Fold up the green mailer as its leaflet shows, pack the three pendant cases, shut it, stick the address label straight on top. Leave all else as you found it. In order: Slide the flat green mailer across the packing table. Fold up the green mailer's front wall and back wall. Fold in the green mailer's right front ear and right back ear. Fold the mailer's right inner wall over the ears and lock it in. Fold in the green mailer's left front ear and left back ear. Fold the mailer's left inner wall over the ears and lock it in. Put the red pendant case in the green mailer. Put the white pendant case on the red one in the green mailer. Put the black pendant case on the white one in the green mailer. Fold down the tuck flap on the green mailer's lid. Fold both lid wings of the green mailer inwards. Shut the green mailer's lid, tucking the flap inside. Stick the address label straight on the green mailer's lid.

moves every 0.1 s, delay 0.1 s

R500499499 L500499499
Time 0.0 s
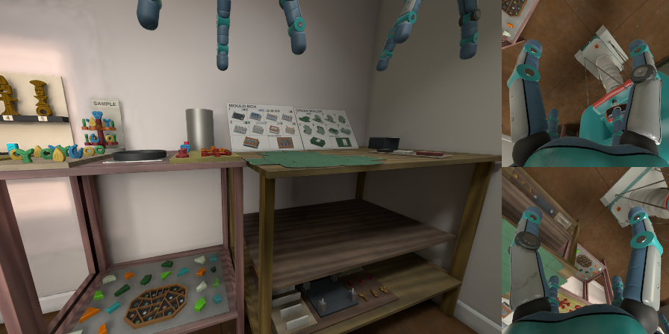C511 R564469319500600500405500468126t500427623i572500623m500572623r428500623e624433283 L495475300500600499595500532126t500573623i573500623m500427623r427500623e432435270 E482511

R500496499e501504505 L500495499
R500488499e502506513 L501488499e500496502
R500480499e503503516 L501480499e501491503
R501477499e501499516 L500476499e501486502
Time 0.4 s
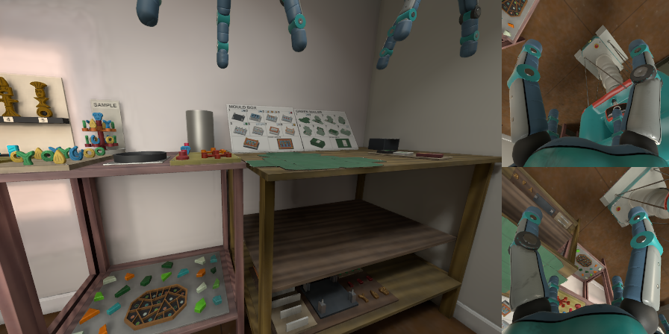C511 R564468319501600500405500468126t500427623i572500623m500572623r428500623e624437285 L496475300500600499595500532126t500573623i573500623m500427623r427500623e432436270 E482511

R500477499e500498515 L500477499e501485501
R500482499e499499514 L500483499e500487502
R500490500e499507514 L500491500e500494502
R500497500e499510510 Le500501502
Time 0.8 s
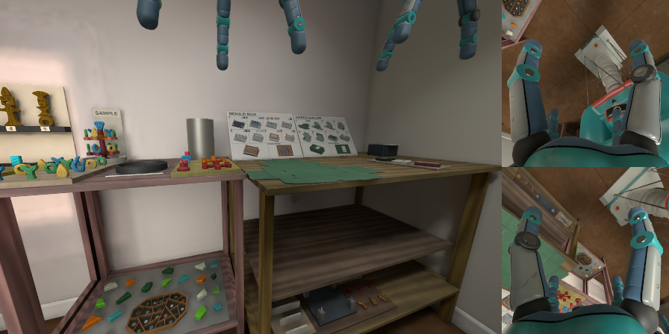C511 R564469319501600500405501468126t500427623i572500623m500572623r428500623e624446292 L495476301500600499595500532126t500573623i573500623m500427623r427500623e432439271 E482511

Re499507505
hold
R500498498
hold
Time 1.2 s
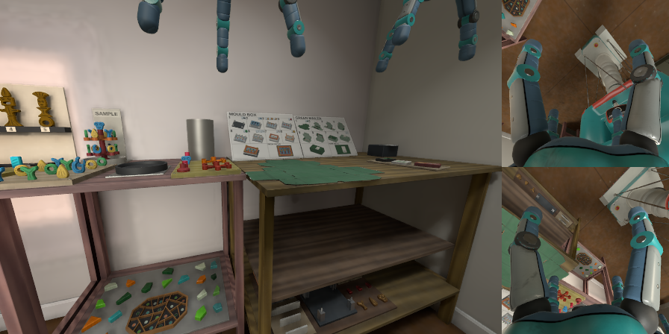C511 R564469319501600500405501468126t500427623i572500623m500572623r428500623e624448295 L495476301500600499595500532126t500573623i573500623m500427623r427500623e432440272 E482511

E488507
E462522
E429541
E401556
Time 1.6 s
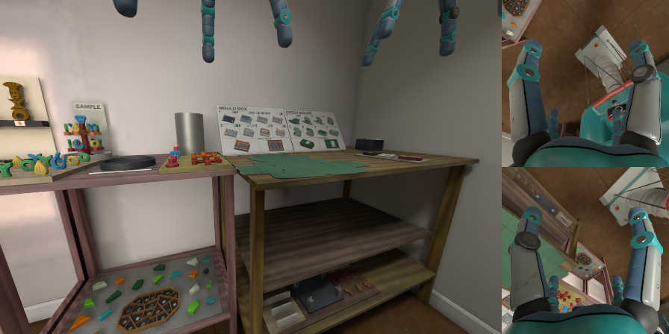C514 R556468324501600500408501460126t500427623i572500623m500572623r428500623e618447305 L489475300500600499592500540126t500573623i573500623m500427623r427500623e429439265 E477513

E389563
E397559
E423544
hold
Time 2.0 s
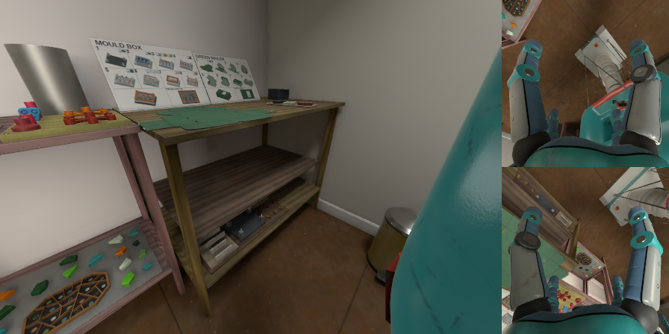C527 R516464338500600501431501427126t500427623i572500623m500572623r428500623e580443345 L463470290501600499569500573126t500573623i573500623m500427623r427500623e421434235 E454526

hold
hold
hold
hold
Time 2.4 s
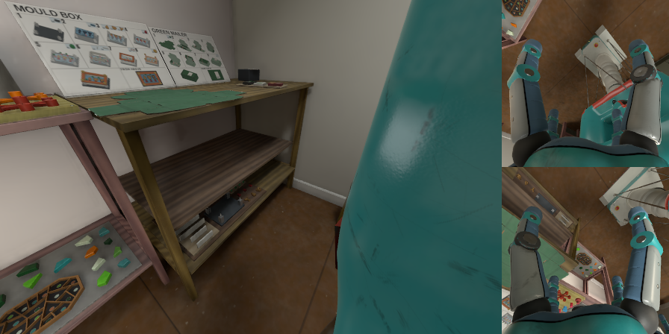C532 R499462340500600501443501418126t500427623i572500623m500572623r428500623e561442356 L455469284501600499557500582126t500573623i573500623m500427623r427500623e421433223 E446531

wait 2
E506498
E527493
E558485
E592476
E619469
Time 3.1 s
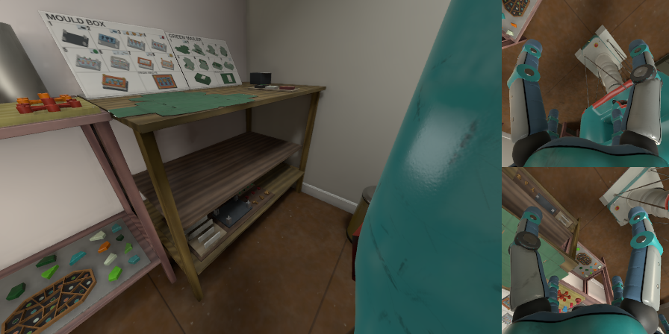C530 R510462339500600501435501424126t500427623i572500623m500572623r428500623e573442349 L460469288501600499565500576126t500573623i573500623m500427623r427500623e421433230 E451530

E634465
E633465
E617469
E588477
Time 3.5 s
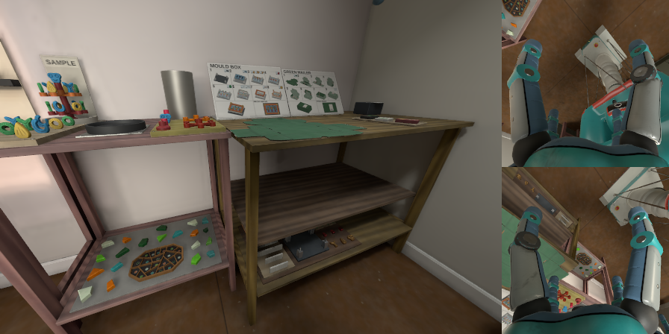C522 R564465319501600500405501468126t500427623i572500623m500572623r428500623e623445295 L495472301500600499595500533126t500573623i573500623m500427623r427500623e432436271 E482522

E552486
hold
hold
hold
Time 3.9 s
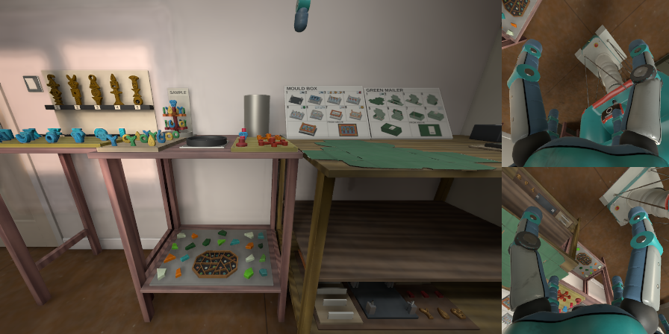C518 R587467296501600500400501497126t500427623i572500623m500572623r428500623e637446256 L516473299500600499600500503126t500573623i573500623m500427623r427500623e447437290 E499517

hold
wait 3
R500499501
R499500504502501500500
R497502508503502500500
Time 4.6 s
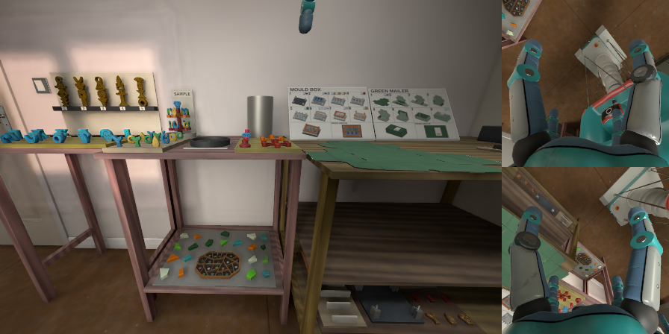C518 R588467296501600500400501498126t500427623i572500623m500572623r428500623e637446255 L517474299500600499600500502126t500573623i573500623m500427623r427500623e448437291 E500517

R496503513505503500500
R496503519507504500500e498497503
R496504523509505500500e497496503
R495505527510506500500e496497505
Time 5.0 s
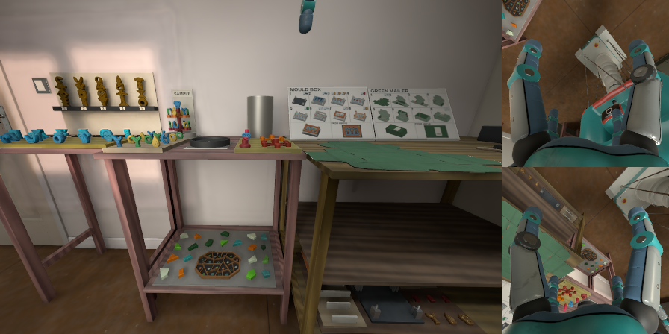C518 R586469302501600507400500503126t500427623i572500623m500572623r428500623e636446256 L517474299500600499600500502126t500573623i573500623m500427623r427500623e448438291 E500517

R494505532512506500500e495498508
R494504536514505499500e495497508
R494504540516505498500e494496509
R494503542518504498500e493495509
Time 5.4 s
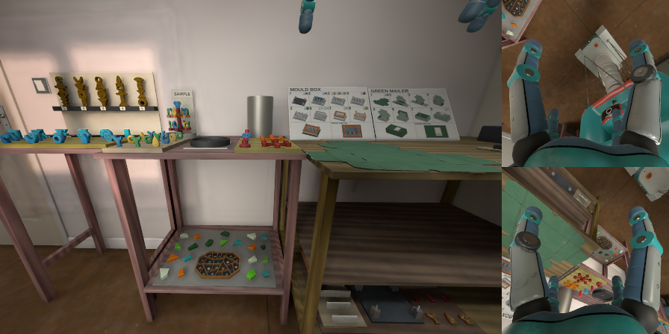C518 R584471317502597524401499511126t500427623i572500623m500572623r428500623e634445260 L517474299500600499600500502126t500573623i573500623m500427623r427500623e448437290 E500517

R494501545520503498500e493495508
R494498548522502497500e492495509
R492495548523499496500e491495510
R489491548525496496500e490494510 L500498499
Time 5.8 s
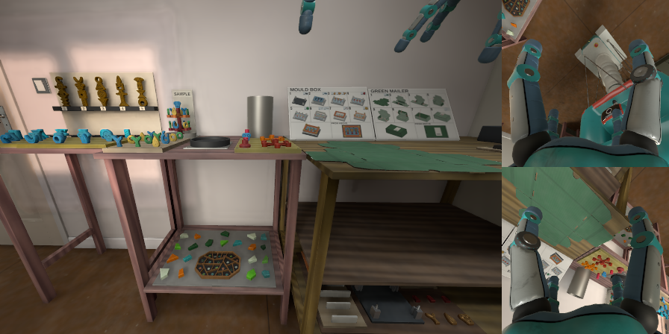C518 R581472334506588547401499516126t500427623i572500623m500572623r428500623e630442264 L517474299500600499600500502126t500573623i573500623m500427623r427500623e448438291 E500517

R486485548526493495500e490494510
R483481546527489494500e490496511
R477477543528485494500e491499511
R471473538528481493500e492501511
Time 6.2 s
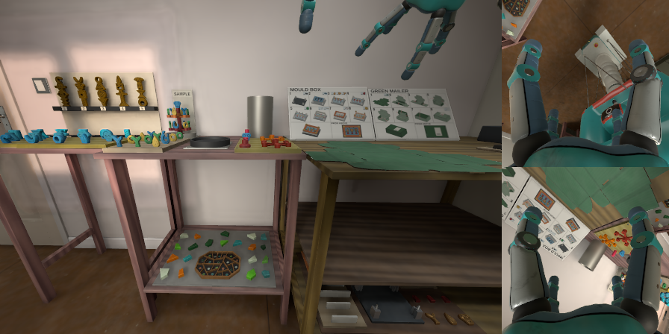C518 R575466359505560580400501505126t500427623i572500623m500572623r428500623e626440269 L517473299500600499600500502126t500573623i573500623m500427623r427500623e448437291 E500517

R464469532528477491500e492502511
R459469523527474490500
R456470515527471488500
R455474507526470486500
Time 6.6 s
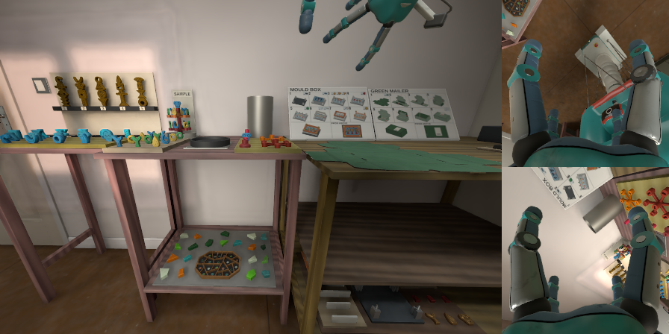C518 R562455373485529595403514480126t500427623i572500623m500572623r428500623e622441274 L517474299500600499600500502126t500573623i573500623m500427623r427500623e448438291 E500517

R456480498525470484500
R459487490525470482500
R464496485524471481500
R469507482522472479500
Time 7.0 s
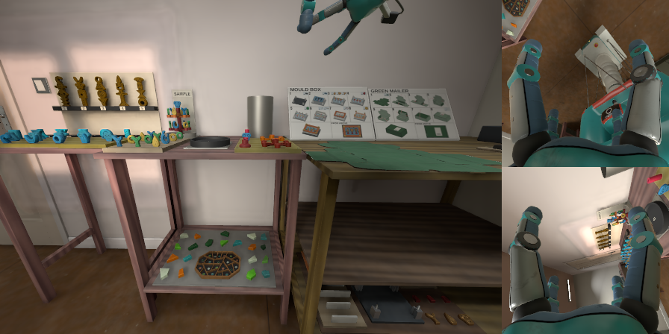C518 R539444374442499582430552451126t500427623i572500623m500572623r428500623e621447279 L517473299500600499600500502126t500573623i573500623m500427623r427500623e448437290 E500517

R475518480520473477500e499517508
R481528478518474475500e499521509
R488537478516476472500e499520508
R495542479514478471500e498516507
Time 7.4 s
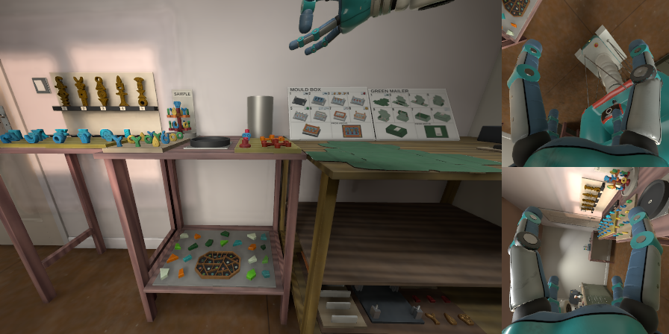C518 R527451365415503552474584452126t500427623i572500623m500572623r428500623e620455283 L517473299500600499600500502126t500573623i573500623m500427623r427500623e448437291 E500517

R500545480513479470500e498515506
R506545483511482469500e498513505
R511542485510484469500e498507503
R515537488509486469500e496503504
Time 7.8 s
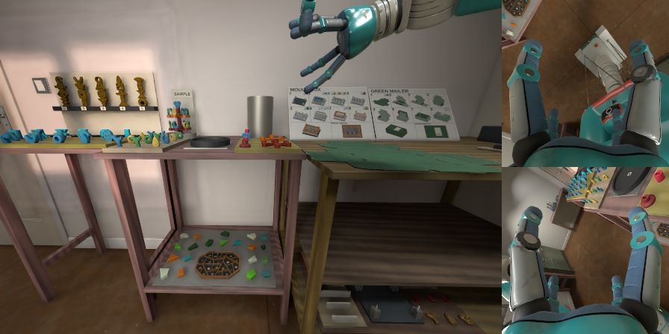C518 R526469358410531531521592468126t500427623i572500623m500572623r428500623e619462285 L517474299500600499600500502126t500573623i573500623m500427623r427500623e448437291 E500517

R518531491508489469500e496500503
R521524495508492470500e496496502
R522516498509494472500e496495502
R523511500509496472500e495495503
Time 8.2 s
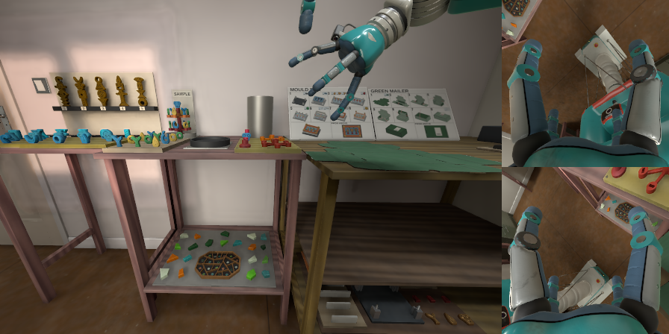C518 R535487353431569522568572490126t500427623i572500623m500572623r428500623e618462287 L517474299500600499600500502126t500573623i573500623m500427623r427500623e448437290 E500517

R523505502508498474500e495492502
R523500504508499476500e495493502
R522496505508500478500e496493501
R520492505508501481500e496492501
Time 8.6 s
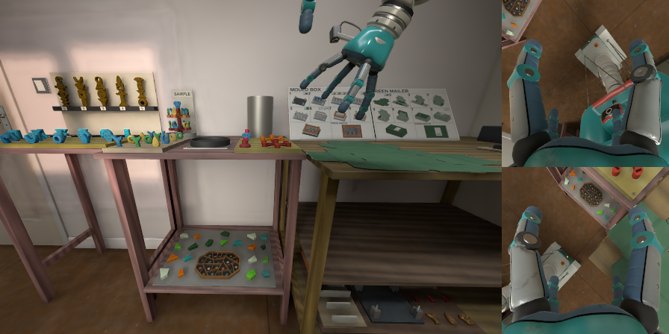C518 R546491355461587530591541501126t500427623i572500623m500572623r428500623e616459287 L517474299500600499600500502126t500573623i573500623m500427623r427500623e448437291 E500517

R518491505508502483500e497492500
R516490504507502485500e497494500
R515489504507502487500e497496501
R512489503506503489500e498496500
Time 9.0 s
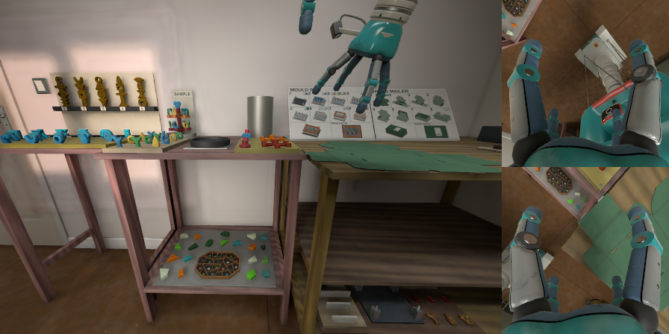C518 R554488358485590542599516502126t500427623i572500623m500572623r428500623e614456287 L517474299500600499600500502126t500573623i573500623m500427623r427500623e448438291 E500517

R510489502505503491500e498495500
R507492501503502493500e498496500
R505494501502501496500e499498500
R503496500502501498500
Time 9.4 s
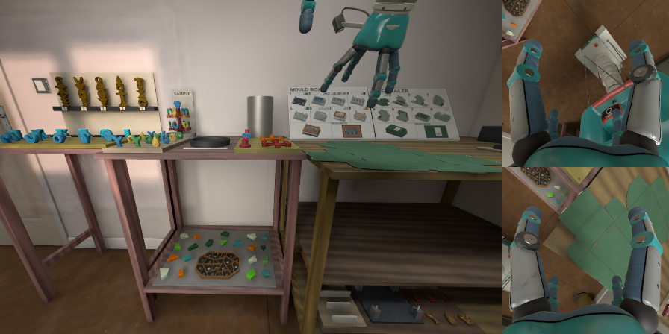C518 R559485360498587548600503499126t500427623i572500623m500572623r428500623e613454288 L517473299500600499600500502126t500573623i573500623m500427623r427500623e448437291 E500517

R501497500501500499500
R500498499
hold
hold
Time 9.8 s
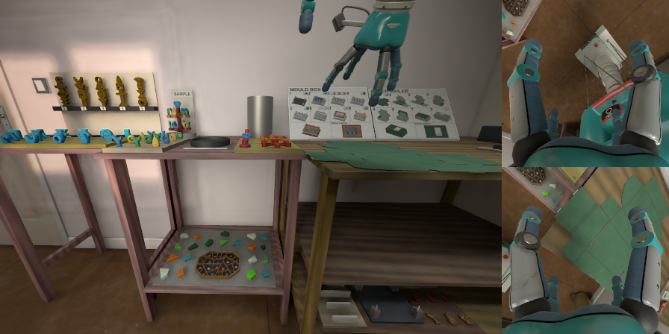C518 R560484360501587550600500498126t500427623i572500623m500572623r428500623e613454288 L517474299500600499600500502126t500573623i573500623m500427623r427500623e448437291 E500517

hold
hold
R500497498
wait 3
B500500498
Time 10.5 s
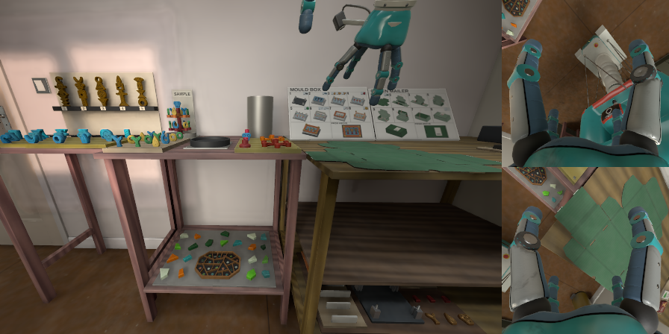C518 R560483360501587550600500498126t500427623i572500623m500572623r428500623e613454287 L517474299500600499600500502126t500573623i573500623m500427623r427500623e448437291 E500517

B500500493
B500500485
R500498498 B500500477
R501498497 B500499470
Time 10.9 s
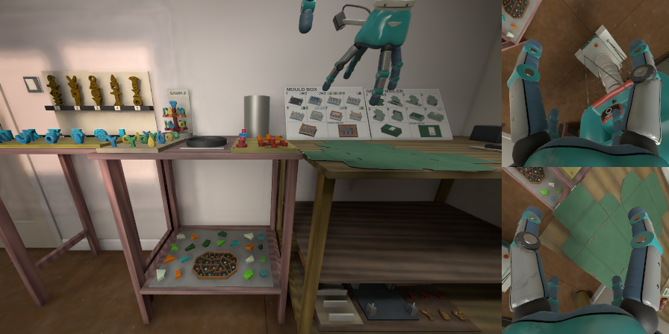C518 R560483360501587550600500498126t500427623i572500623m500572623r428500623e613454288 L517474299500600499600500502126t500573623i573500623m500427623r427500623e447437290 E500517

B500498463
L501499499 B500497457
R501499500 B500495451
L501499500 B500493446
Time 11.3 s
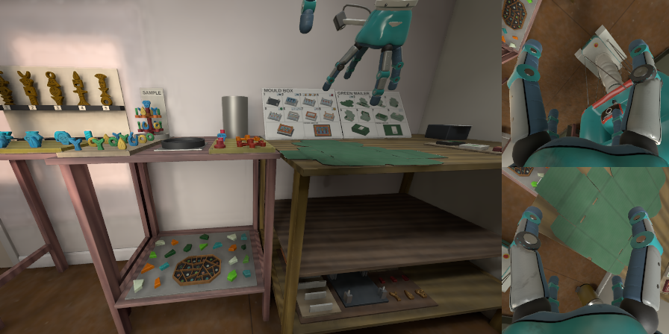C518 R560483359501587550600500498126t500427623i572500623m500572623r428500623e612454289 L517474299500600499600500502126t500573623i573500623m500427623r427500623e447438290 E500517

B500492440
B500489437
B500487432
R501499500 B501485428
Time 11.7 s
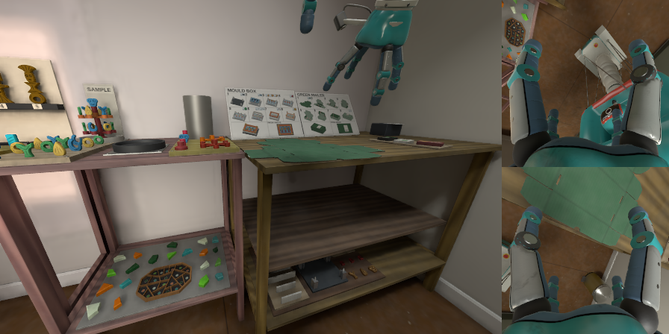C518 R561483360501587550600500498126t500427623i572500623m500572623r428500623e612454290 L517474299500600499600500502126t500573623i573500623m500427623r427500623e446438289 E500517

L501499500 B502482425
R501499500500501500500 B503480424
B503477422
B504474423
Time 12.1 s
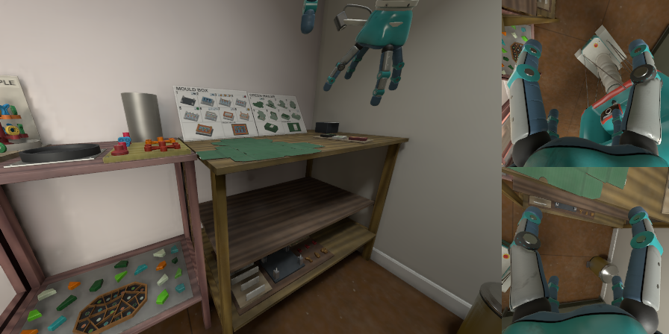C518 R561483360501587550600500498126t500427623i572500623m500572623r428500623e612454291 L517474299500600499600500502126t500573623i573500623m500427623r427500623e446438289 E500517

B505471426
R501499500 B505468433
B504466438
B503463438
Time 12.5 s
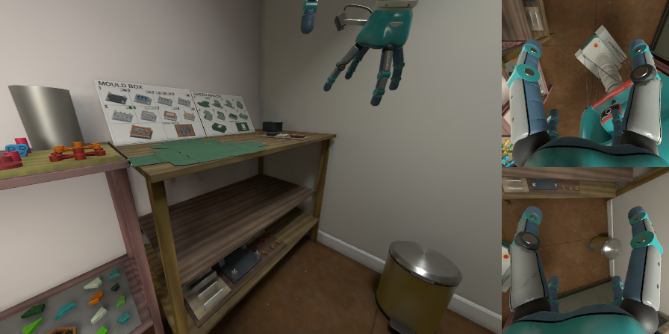C518 R561483360501587550600500498126t500427623i572500623m500572623r428500623e612454290 L517474299500600499600500502126t500573623i573500623m500427623r427500623e446438289 E500517

B503460442
L501499500 B503457446
B503455450
B502452454
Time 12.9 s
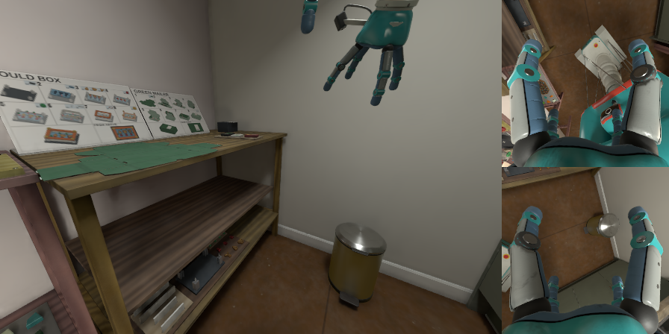C518 R561483360501587550600500498126t500427623i572500623m500572623r428500623e612454290 L517474299500600499600500502126t500573623i573500623m500427623r427500623e446438289 E500517

B501450461
B501447467
B501445472
B500443477
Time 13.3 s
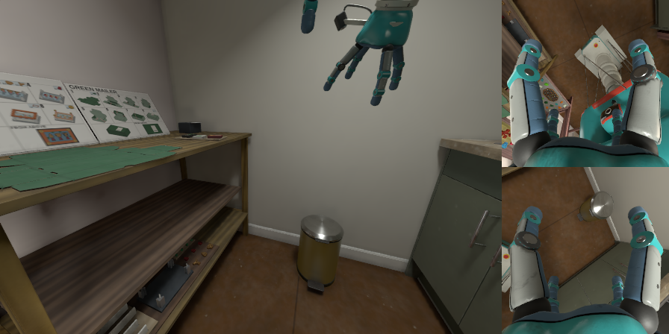C517 R561483360501587550600500498126t500427623i572500623m500572623r428500623e613454289 L517473299500600499600500502126t500573623i573500623m500427623r427500623e447438289 E500517

R500499500 B499441484
R499498500500499500500 B499440492
B498438496
B497437501
